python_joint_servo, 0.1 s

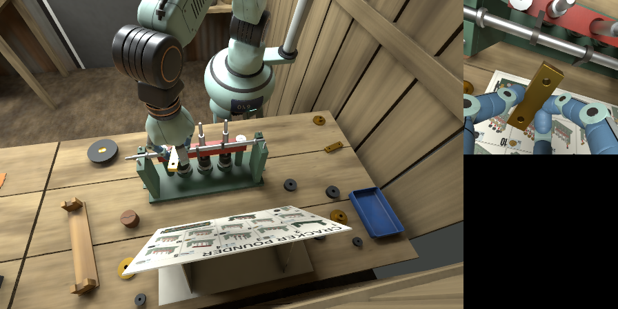R joints 33 23 82 6 67 -114, 445 -286 246, 0 1 -100, 20 98 1, 12, tips 0 -26 146, 5 6 145, -6 6 143. Torso joints 238. Base. Camera 756 -238 685, -55 14 -82, 19 98 4
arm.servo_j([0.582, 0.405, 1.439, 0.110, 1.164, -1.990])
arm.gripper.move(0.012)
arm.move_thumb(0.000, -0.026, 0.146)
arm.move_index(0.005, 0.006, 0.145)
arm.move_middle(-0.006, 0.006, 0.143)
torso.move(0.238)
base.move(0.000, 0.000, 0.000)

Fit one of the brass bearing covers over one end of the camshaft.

arm.servo_j([0.689, 0.437, 1.385, 0.113, 1.199, -2.225])
arm.gripper.move(0.000)
arm.move_thumb(0.000, -0.004, 0.136)
arm.move_index(-0.016, -0.009, 0.128)
arm.move_middle(0.010, -0.006, 0.131)
